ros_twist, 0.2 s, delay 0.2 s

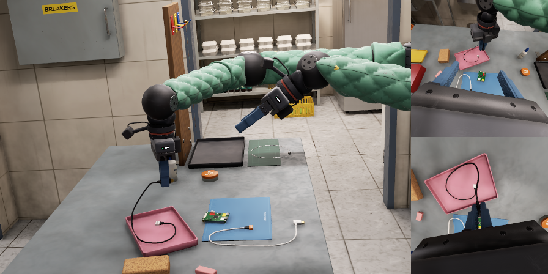R 915 -553 118, 5 -1 -100, -53 -85 -2, 7. L 791 -377 266, 52 -64 -57, -83 -54 -14, 89. Camera 1670 406 618, -66 -69 -31, -70 71 -8

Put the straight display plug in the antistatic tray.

right_twist: {linear: {x: 0.051, y: 0.050, z: -0.109}, angular: {x: 0.07, y: 0.06, z: -1.56}}
right_gripper: {position: 0.000}
left_twist: {linear: {x: -0.001, y: -0.001, z: 0.000}, angular: {x: 0.00, y: 0.00, z: 0.00}}
left_gripper: {position: 0.089}
